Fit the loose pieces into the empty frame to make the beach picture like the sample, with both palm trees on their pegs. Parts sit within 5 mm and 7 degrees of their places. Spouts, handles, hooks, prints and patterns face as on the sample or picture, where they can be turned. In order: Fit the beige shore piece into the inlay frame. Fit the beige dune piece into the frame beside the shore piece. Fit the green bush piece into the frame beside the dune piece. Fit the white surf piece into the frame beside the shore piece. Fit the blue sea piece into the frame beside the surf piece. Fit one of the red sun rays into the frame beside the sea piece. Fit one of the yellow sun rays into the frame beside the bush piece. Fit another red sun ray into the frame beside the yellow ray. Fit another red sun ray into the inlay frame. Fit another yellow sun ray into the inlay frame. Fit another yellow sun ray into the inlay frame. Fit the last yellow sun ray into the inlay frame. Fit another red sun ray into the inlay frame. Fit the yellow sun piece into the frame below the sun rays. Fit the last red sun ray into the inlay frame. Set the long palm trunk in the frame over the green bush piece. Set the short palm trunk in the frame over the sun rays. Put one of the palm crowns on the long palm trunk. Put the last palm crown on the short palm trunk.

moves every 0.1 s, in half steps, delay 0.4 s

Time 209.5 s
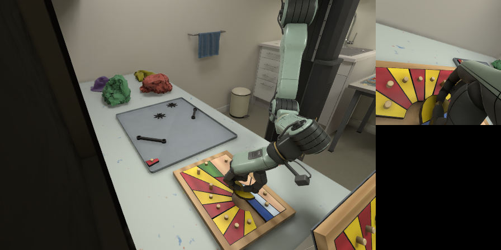C532 R540624354495600504405494530000t522541628i525567630m508554576r486552568e596592427

R499512502
hold
R500502500
hold
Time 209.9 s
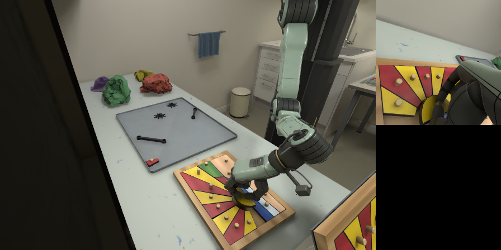C532 R540628352496600503405495532000t522541628i525567630m508554576r486552568e596591425

hold
hold
hold
R499504502499500502500
R498506504
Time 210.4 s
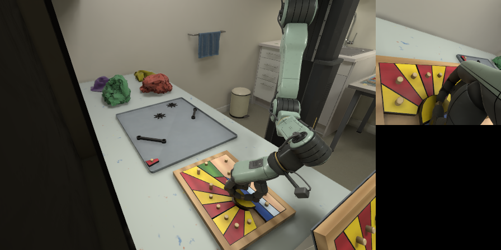C532 R540630352496600504405495532000t522541628i525567630m508554576r486552568e596591425

R501506503
hold
R500502500
hold
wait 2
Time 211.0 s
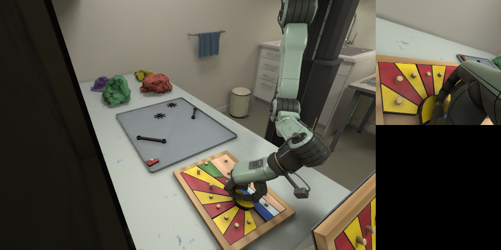C532 R540631352495600503405494532000t522541628i525567630m508554576r486552568e596591426

hold
R500502500
R500504500
R500506500
R499508502
R499508502
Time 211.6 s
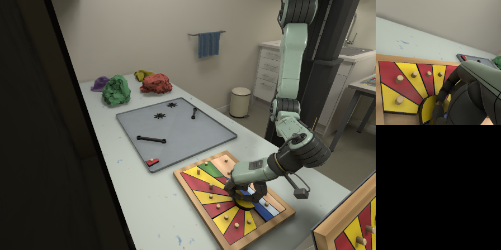C532 R540631352495600503405494532000t522541628i525567630m508554576r486552568e596591426

R499508502
R499506502
R499504502
R501502503
